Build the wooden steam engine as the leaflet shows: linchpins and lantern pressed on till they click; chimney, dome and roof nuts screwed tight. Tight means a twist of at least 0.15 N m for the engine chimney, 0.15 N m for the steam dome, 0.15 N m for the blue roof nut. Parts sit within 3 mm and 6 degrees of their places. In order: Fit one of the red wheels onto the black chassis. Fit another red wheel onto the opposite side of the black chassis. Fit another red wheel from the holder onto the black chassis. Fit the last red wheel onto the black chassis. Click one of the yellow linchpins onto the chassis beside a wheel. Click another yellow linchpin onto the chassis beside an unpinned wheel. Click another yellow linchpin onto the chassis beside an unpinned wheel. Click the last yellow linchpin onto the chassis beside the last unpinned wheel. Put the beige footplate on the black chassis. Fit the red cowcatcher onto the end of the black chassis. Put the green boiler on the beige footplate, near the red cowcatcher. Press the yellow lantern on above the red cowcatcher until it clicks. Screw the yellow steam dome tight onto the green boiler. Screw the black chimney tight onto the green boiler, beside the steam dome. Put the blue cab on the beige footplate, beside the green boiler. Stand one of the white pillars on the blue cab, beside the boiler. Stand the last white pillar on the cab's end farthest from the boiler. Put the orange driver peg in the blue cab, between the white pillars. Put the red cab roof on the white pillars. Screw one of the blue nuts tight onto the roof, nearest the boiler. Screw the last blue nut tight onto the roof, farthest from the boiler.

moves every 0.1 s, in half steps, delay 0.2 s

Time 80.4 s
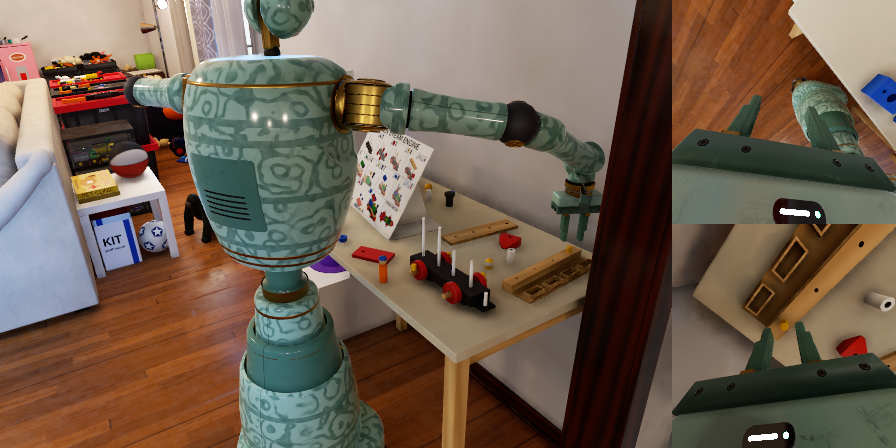C525 R641662549499600500400499502031e587573515 L413636654500600499586500449062e346563631

R500500500
hold
hold
hold
R499514501
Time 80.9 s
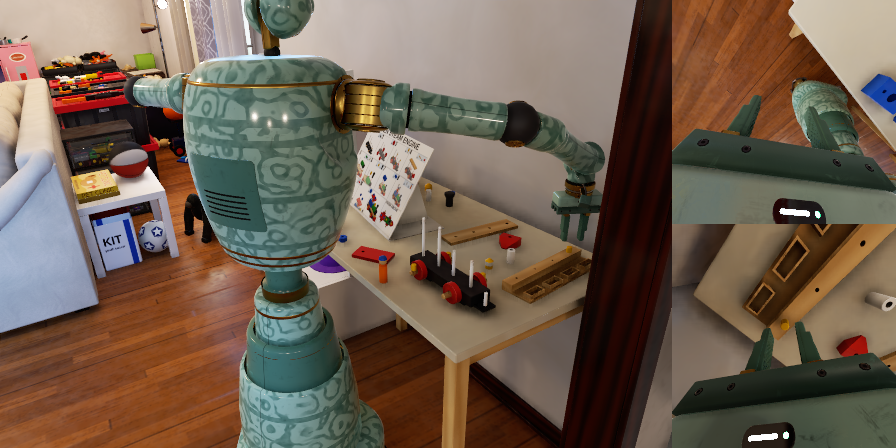C525 R641662549500600500400500502031e587572514 L413636654500600499586500449062e346563631

R499528501
R499530501
R500526500
R500526500
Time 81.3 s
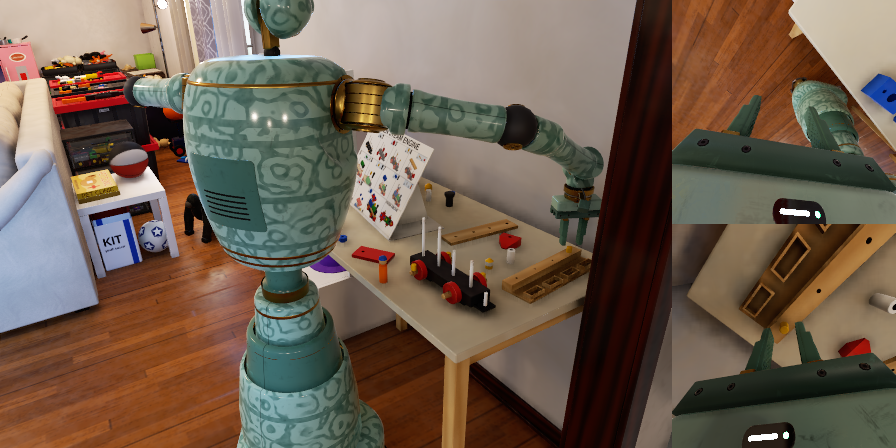C525 R641666549500600500400500502031e587575516 L413636654500600499586500449062e346563631

R499522499
R500512500
hold
hold
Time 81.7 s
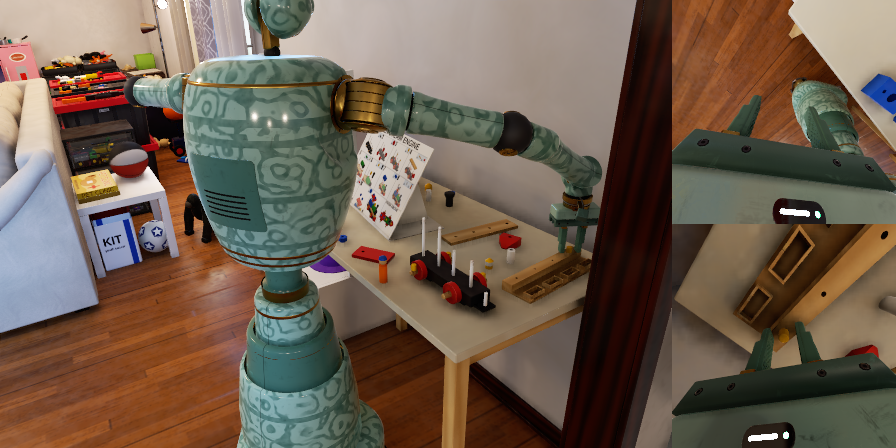C525 R641671549500600500400500502031e586579519 L413636654500600499586500449062e346563631

R499500499500500500468
hold
R500498500
R500498500
hold
